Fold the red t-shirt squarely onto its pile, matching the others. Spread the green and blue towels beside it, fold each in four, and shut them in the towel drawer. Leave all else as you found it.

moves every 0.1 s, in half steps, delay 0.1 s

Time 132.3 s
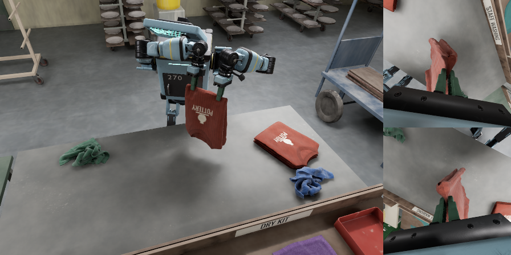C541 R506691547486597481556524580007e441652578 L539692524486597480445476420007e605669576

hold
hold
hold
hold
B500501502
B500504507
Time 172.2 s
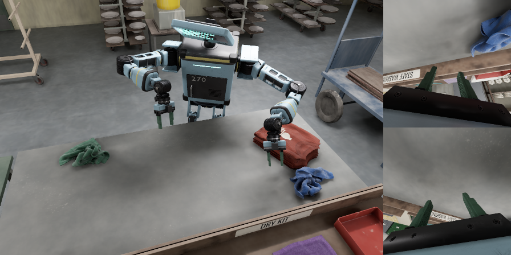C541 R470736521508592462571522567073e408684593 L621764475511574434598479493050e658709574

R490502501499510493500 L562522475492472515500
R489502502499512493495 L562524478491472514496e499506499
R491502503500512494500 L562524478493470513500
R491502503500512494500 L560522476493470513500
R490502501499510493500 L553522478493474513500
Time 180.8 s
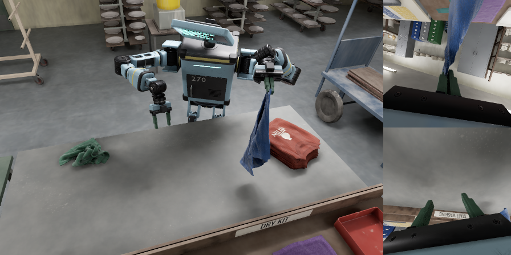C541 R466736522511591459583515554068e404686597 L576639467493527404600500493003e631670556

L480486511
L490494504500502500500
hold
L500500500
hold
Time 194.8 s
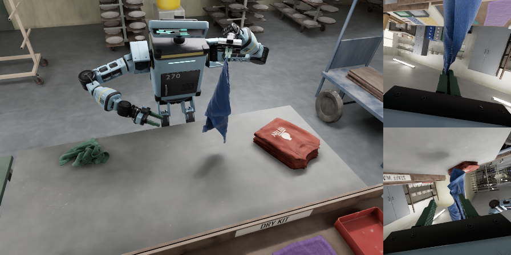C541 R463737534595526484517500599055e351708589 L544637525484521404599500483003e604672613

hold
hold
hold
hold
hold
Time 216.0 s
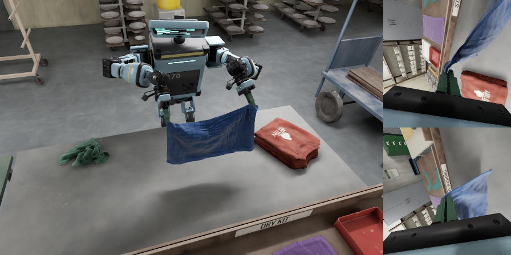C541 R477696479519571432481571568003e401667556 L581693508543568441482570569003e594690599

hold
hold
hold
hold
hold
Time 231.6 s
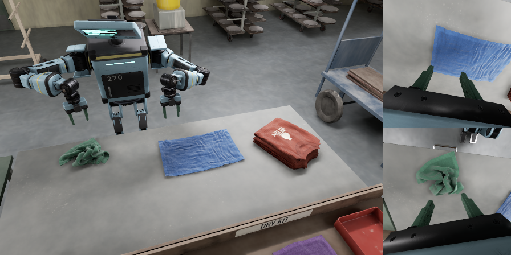C541 R346737528502600491581503558066e272686557 L473737542505598480596500527064e515708611

B494462500
B494464500
B494465500
B494466500
B494467500
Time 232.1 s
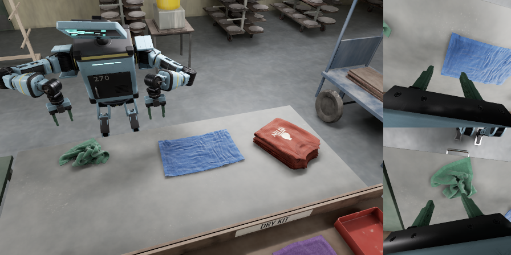C541 R326737526502600491581503558066e252686555 L452737540505598480596500527064e495708608

B494468500
B495470500
B495472500
B495473500
B496475500
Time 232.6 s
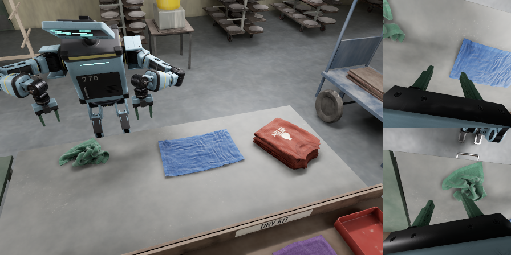C541 R308737525502600491581503558066e235686554 L434737538505598480596500527064e478708607

B496476500
B496478500
B497481500
B497483500
B497485500
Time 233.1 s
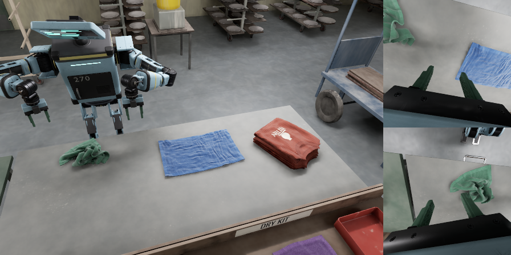C541 R297737523502600491581503558066e224686552 L423737537505598480596500527064e466708606

B498487500
B499489500
B499491500
B499494500
B499496500
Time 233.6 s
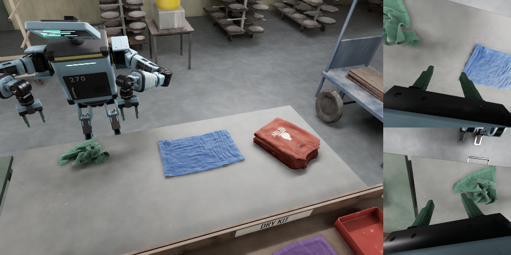C541 R292737523503600491581503558066e218686552 L418737536505598480596500527064e461708605

hold
hold
hold
R501500499500496500500 L497500500500502500500
R503500497500492500500 L490500501500504500500
R503500494500484500500 L479500504501506499500e497490494
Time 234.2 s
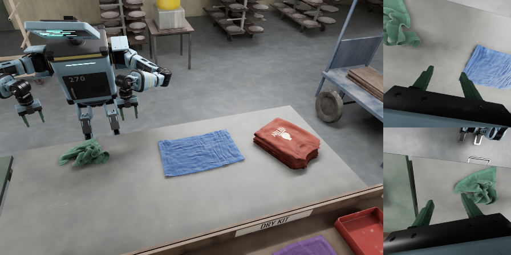C541 R292737523503600491580503560066e218686552 L418737536505598480597500526064e460709605

R504502493501476501497 L473502506503508500500e497480491
R506504492500470503500 L467502506503512500500e495486489
R507506490500466503500 L464506506503514500497
R509504489500464503500 L463504507503514500500
R509504492500464503500 L462506509504514499500
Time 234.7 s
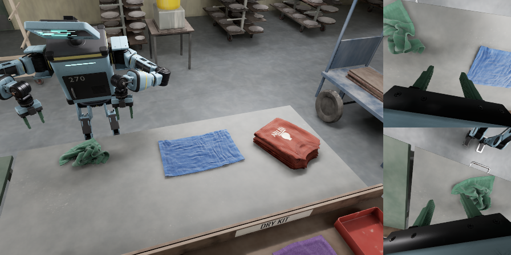C541 R294738520503600493559504581063e220687550 L408738538503598482599499514061e458706601

R509506492501464501500 L462508506504514499500
R509508492501464501496 L463508505503514500497
R510510490500464503500 L464510506503514500500
R510510490500464503500 L464512509503514500500e489494486
R509512492499464501500 L466512507504514499500e489492486
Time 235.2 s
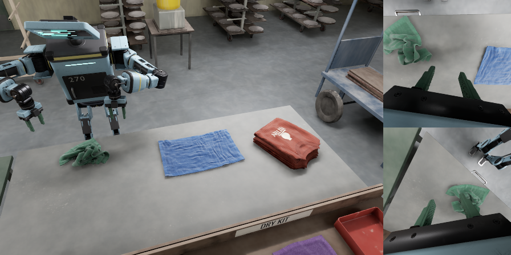C541 R296740518503600495531504595059e223688548 L399740540502599484600498502058e454707597

R509512492500464500497 L464512506504514499497e486498483
R509514492501464501500 L464514506503514500500
R509516492500466503500 L467516506503514500500
R512514492500464503500e514498492 L467516506503514500500
R512516492500464503497 L467518506503514500497
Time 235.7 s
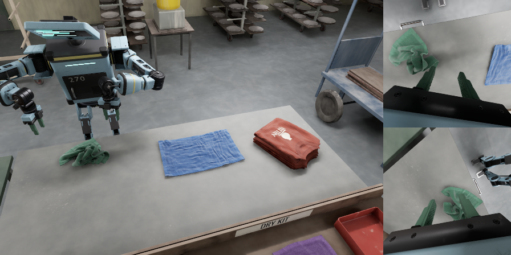C541 R299744516503600496497504600056e226690546 L390744542501599487599498489055e450708592

R512518492500464503500 L467518506503514500500
R510522493501464501500 L467520506504514499500
R509520492501466501500 L467520506504514499500
R510520493500466503497 L469522508503514500496
R510520493500464503500 L469522508503514500500
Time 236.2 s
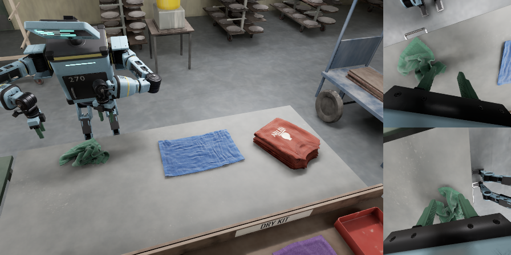C541 R302749513502600499460502592050e230692543 L380750544500600491597498474048e445711588

R510522493499464501500 L470522506503514500500
R510524493500464500500 L469524505503514500500
R510524493501464501497 L470526506501514499497
R512524492500464503500e519504491 L470526506503514497500
R513526493500464503500e519504491 L470526506504514499500
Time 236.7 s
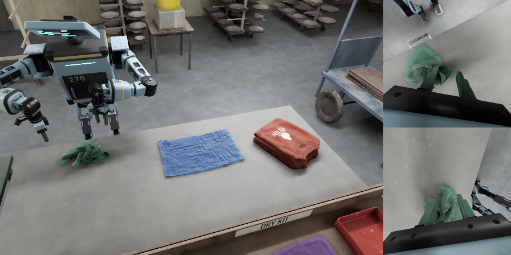C541 R305756511501600500431501573047e234695541 L371757546500600493592498461045e439714585

R510526493500466503500 L472526505503512500500
R510528493500466503497 L473528506503512500497
R513528493500464503500 L471528508503514500500
R511528495501464501500 L473530506503514500500
R511530495501464501500 L472530505503514500500
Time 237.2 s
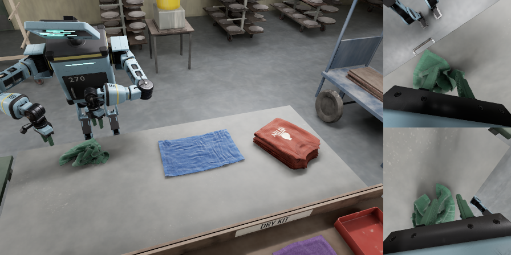C541 R308763509498600501411498546044e239698539 L363764547499600496586499450042e434718582

R510530493499464501497 L472530505503514500497
R510532493499464501500 L473532506504514499500
R511532495501464501500 L474534505504514499500
R513534493500464503500e521508494 L473534506503516500500
R513536493500464503500 L474536505501518499500
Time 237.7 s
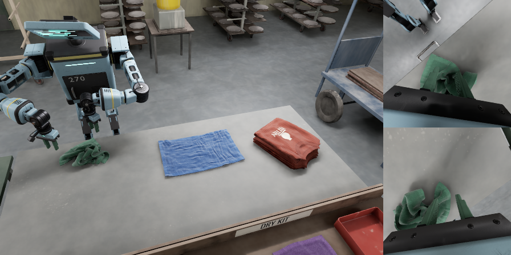C541 R311772508497600500401497513041e244702537 L356773549500600500579500438039e427723580

R513546493500464503500 L474546505500522500500
R511558495500466503500 L476558504500524500500
R510558496498470504500 L479558504500522500500e480518499
R510552496498472504500 L481552504500518500500
R509538497499480501500 L489538502499514501500
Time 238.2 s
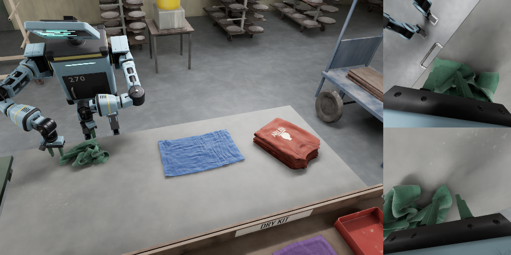C541 R314785506494600499401493484041e251708536 L350786550500600500566500425039e421728579

R504524499500490500500 L494526503500508500500
R501510499500496500500 L497510500500504500500
R500504500500498500500
hold
hold
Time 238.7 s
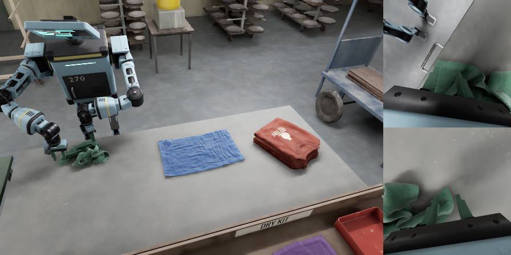C541 R315790506493600499403493476041e253710536 L349791550500600500561500421039e420730580

R500502500 L500502500
R501506501 L500506500
R501512501 L497514500
R501518501 L497520500
R501524501 L497524500
R503526503 L496526501
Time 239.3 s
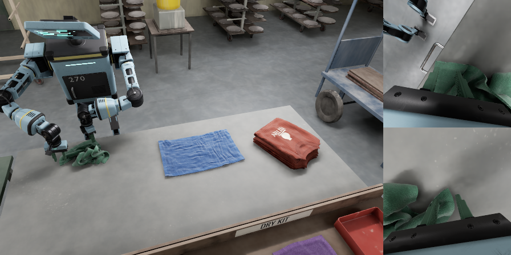C541 R315793506493600499403493476041e254712536 L348794550500600500561500421039e419732580

R503524503 L496524501
R501522501 L497522500
R501516501 L499516499
R501510501 L499510499500500500497
hold
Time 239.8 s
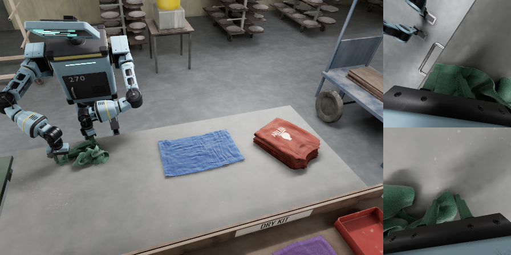C541 R316797506494600498403493477040e255714537 L348799550500600500561500421039e418733581

L500510500
hold
hold
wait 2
R501510501500500503497 L501510499500500500497
L501510499500500500509
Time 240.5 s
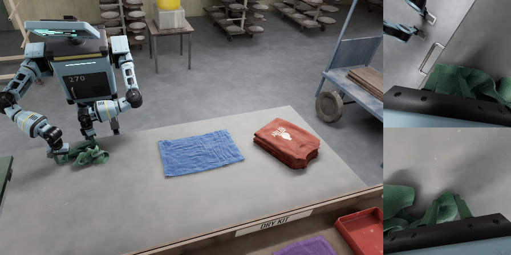C541 R316797506494600499403494477037e255714537 L347799550500600500561500421033e418733581

hold
hold
R500510500500500500494 L503510497500500500495
R501510501
R501510501500500503496 L504510496500500500490
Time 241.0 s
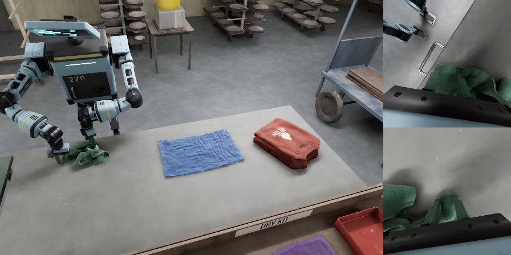C541 R317797507494600498403494477031e255715537 L347799550500600500561500421030e418733581

L506510495
R501508501500500503495 L506510495501498499495
R503508503 L507510493
R501508501500500500495 L506508495500500500496
R504508502 L507508496
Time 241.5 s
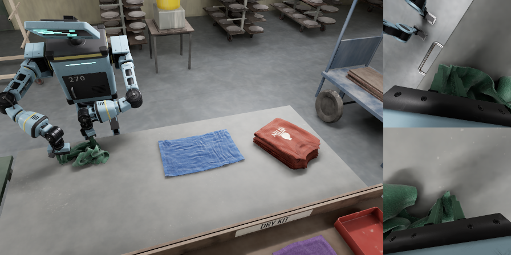C541 R318798507494600498403494477016e256715536 L348799549500600500561500421016e418733581

R501508501501500501496 L507510496500500500495
R504508502 L506508495
R503508503499500501496e506496497 L506508495500498497497
R504508502 L506508495
R501508501501498501497 L507508496500500500497
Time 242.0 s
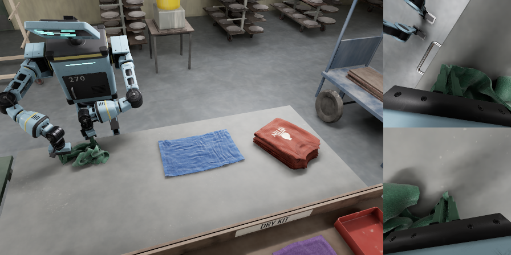C541 R319798507493600497403493477007e257714536 L349799548500600500561500421008e418733581

R503506503 L507508496
R503506503 L506508495
hold
R501508501
L504508499500500500490
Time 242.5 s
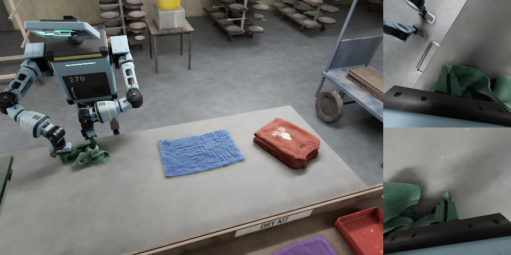C541 R319798507493600498403493476005e258714536 L349799548500600500561500421005e419733581

R501506501
hold
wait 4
R500502500501504499500 L504502499
R499494499500508497500 L504496499501498499500
R497480497500516497500 L504482496501496499500
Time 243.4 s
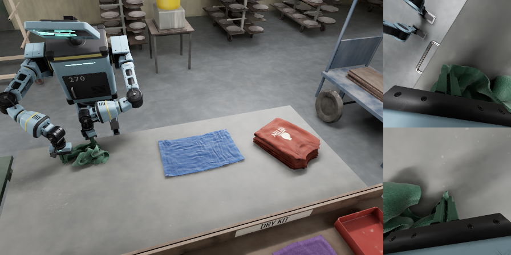C541 R319797507494600499403494478005e257714536 L350799547500600500561500421004e419733581

R496466496500522494500 L504466496500494500500
R495456494502528493500 L507456496500492500500e510474493
R496454493502532493500 L506452495500492500500
R499452490500534492500 L509452492499496499500
R503454492500532492500 L513454490497500497500
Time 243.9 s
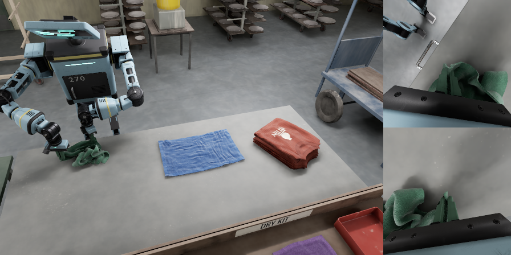C541 R318787506499600499400499502005e251709536 L351788546500600500566500425004e421727579

R505452490499532493500 L517452489496500496500
R506454489497534494500 L520452486496502496500
R506456489497534494500e493476498 L522456485496502496500
R506454486497534494500 L523456484496502496500
R506454486497534494500 L527454482496502496500
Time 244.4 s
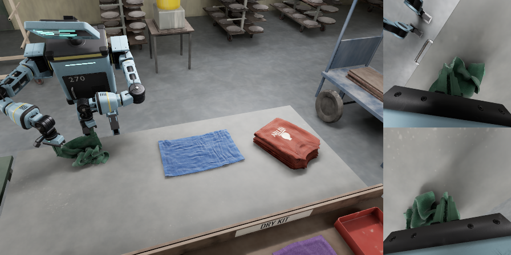C541 R320772502505600496407507536005e248703536 L357774542504600495565494424004e425720578

R506456486497532494500 L529454481496502496500
R508456485497532494500 L529454481495502494500
R508454482497534494500 L530456480495504494500
R506454483497534494500 L529456478494504497500
R509454483496532493500 L529454478494502497500e516464499
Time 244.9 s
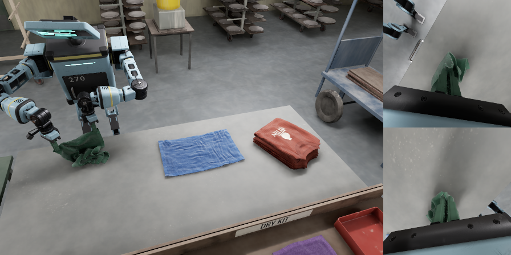C541 R322759498509599491423513563005e248699536 L365761536507599490562488423004e429712578

R509452483496532493500e501474499 L528452477495502494500
R508452482497532494500 L528450474493502493500
R509446480493524493500 L528446471490504493500
R511444479488516490500 L529444470486508491500
R512440478485512490500 L529440467483508491500
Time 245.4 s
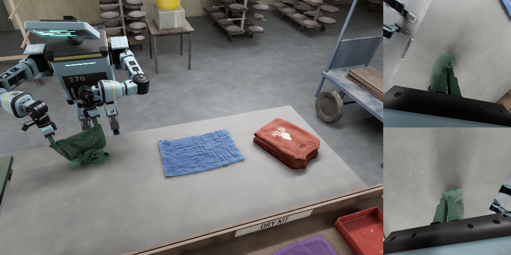C541 R324747494512598483440521578005e248692536 L372748530512598484559480422004e432702578

R512440478485510490500 L526440467482508490500
R513440476485510490500 L528440465482508490500
R513440476483508491500e501472501 L527440464485508490500
R515440478483508491500e500472503 L527440464485508490500
R515440478483508491500e503476503 L527440464483508491500
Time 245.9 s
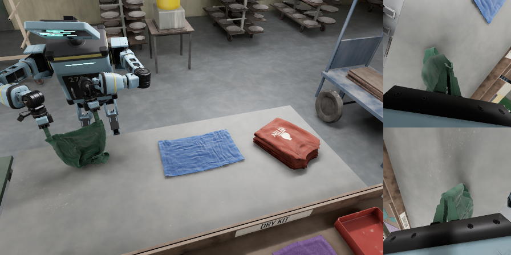C541 R327730487518593467450537578005e247686536 L379732520519593468550463422004e434692578

R513440476483508491500e504478502 L525440463483508491500
R515440475485508490500 L525440460483508491500
R515446475485508490500 L525444460485508490500
R516440474483508491500 L525440460483508491500
R516442474483508491500 L524444458483508491500
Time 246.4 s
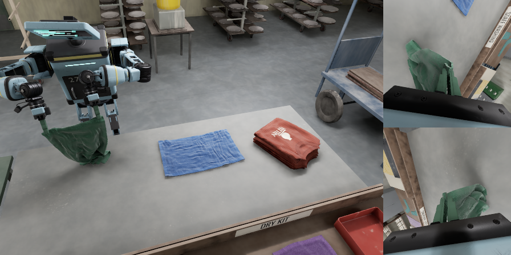C541 R332712480523584451461554575005e250680537 L387714508523584451540446426004e435684580

R516444474483508491500 L525444457483508491500e500470506
R516446471483508491500 L524444455485508490500
R517446468483508491500 L524446455483508491500
R515448467483508491500 L524450453482508490500
R517448465482506490500e517482501 L527448450482508490500
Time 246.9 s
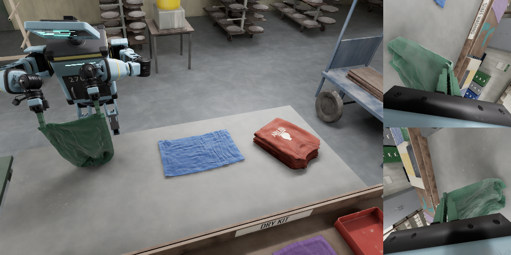C541 R336697472525574437471568568005e254676537 L394699496526574438529432432004e435678581

R518450461480506491500 L524450447480506491500
R518452458480504491500 L524452447479504492500
R518456455480502491500 L526454446479504492500
R520456454479502492500 L524454444479504492500
R520456451480504494500 L526456443479502492500
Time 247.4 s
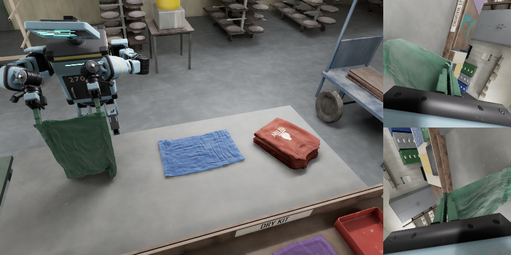C541 R341686461528561426479580557005e260673536 L400687483528561426522421443004e432675580

R521456450480504494500 L526458443479502492500
R522458444479502492500 L524458441479502492500e480492491
R522462444479502492500 L524460441479502492500e476490489
R520464443480502494500 L526462440480502491500
R522464441480502494500 L523462440482504492500
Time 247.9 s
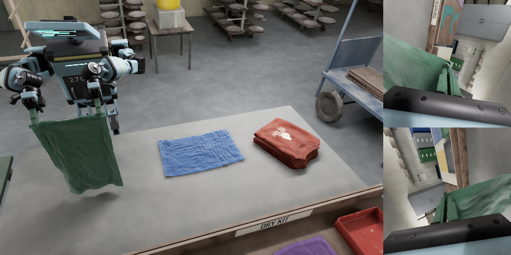C541 R347673445530543415486590540005e272672536 L407674465530543415514410460004e426673577

R523470440480504494500 L523468437480502494500
R522468441480504494500 L523468437480502494500
R520470445483502494500 L519472444483502494500
R516476452485502495500 L517478454485502495500
R512482466489502497500 L512484466489502497500
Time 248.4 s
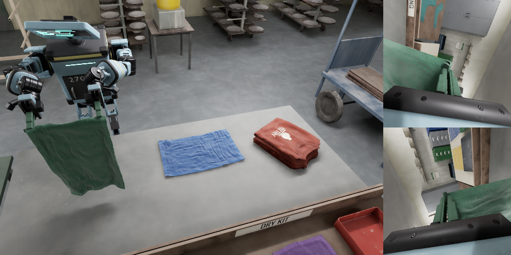C541 R353665431530529409491596527005e293673539 L412667450529529409509404473004e411674572

R506490480493502498500 L508490479493500498500
R502496490496502498500 L505494490
hold
L499500499499500499500
hold
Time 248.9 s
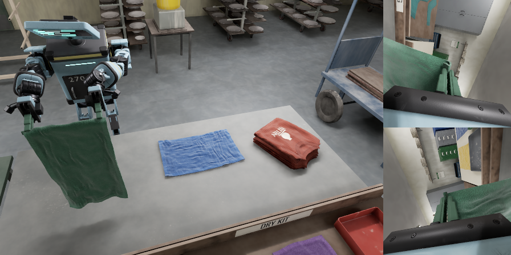C541 R354664427529524408493597523005e304673543 L414665446529525408508403477004e405673571

hold
hold
hold
hold
hold
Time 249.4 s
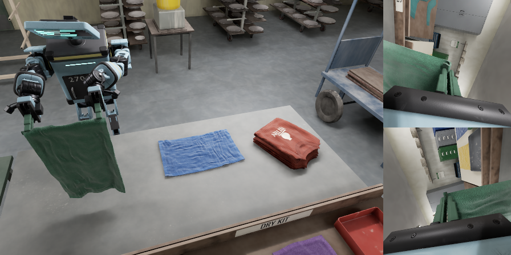C541 R354664427529524408493597523005e304673543 L414665446529524408507403477004e405673571

hold
hold
hold
hold
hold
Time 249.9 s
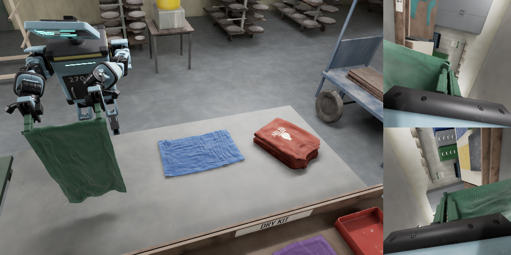C541 R354664427529524408493597523005e304673543 L414665446529524408507403477004e405673571

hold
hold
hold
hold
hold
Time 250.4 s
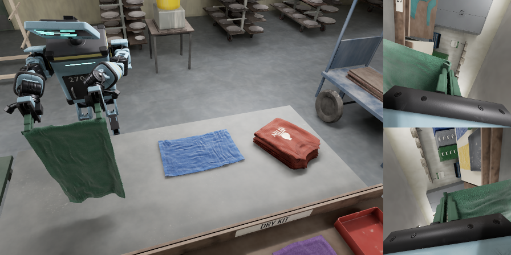C541 R354664427529524408493597523005e304673543 L414665446529524408507403477004e405673571

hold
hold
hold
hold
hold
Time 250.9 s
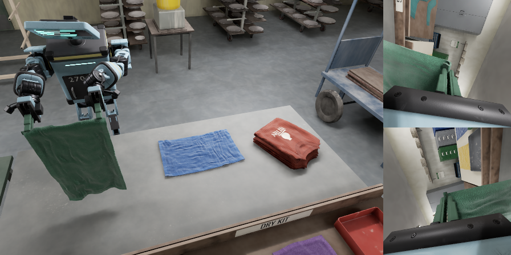C541 R354664427529524408493597523005e304673543 L414665446529524408507403477004e405673571

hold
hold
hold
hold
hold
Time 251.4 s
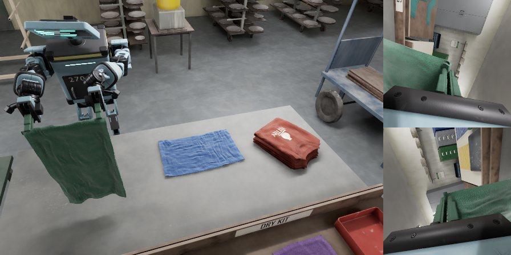C541 R354664427529524408493597523005e304673543 L414665446529524408507403477004e405673571

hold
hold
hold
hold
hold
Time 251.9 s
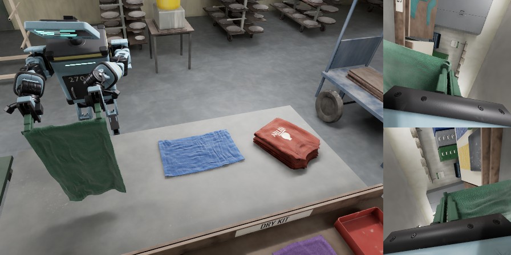C541 R354664427529524408493597523005e304673543 L414665446529524408507403477004e405673571

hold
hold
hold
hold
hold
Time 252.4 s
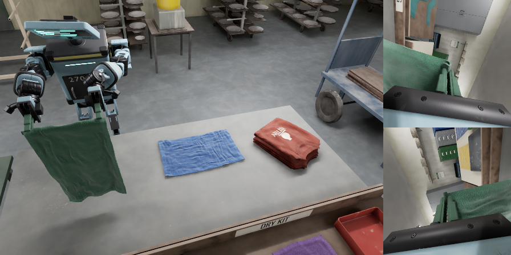C541 R354664427529524408493597523005e304673543 L414665446529524408507403477004e405673571

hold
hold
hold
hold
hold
